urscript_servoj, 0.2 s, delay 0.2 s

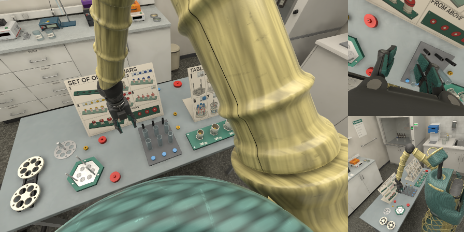R joints 138 -12 24 116 -19 -24 35, 599 41 1005, -1 -1 -100, 14 -99 0, 55. Torso joints 760. Base. Head -20 51. Camera 122 -26 1603, 59 -21 -78, -34 -94 0
servoj([2.4163, -0.2075, 0.4187, 2.0166, -0.3346, -0.4123, 0.6186])
rq_move(130)
set_torso([0.760])
set_base([0.000, 0.000, 0.0000])
set_head([-0.3427, 0.8954])

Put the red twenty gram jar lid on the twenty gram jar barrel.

servoj([2.3288, -0.2947, 0.4967, 1.8395, -0.3636, -0.4950, 0.7826])
set_base([0.000, 0.000, 0.0002])
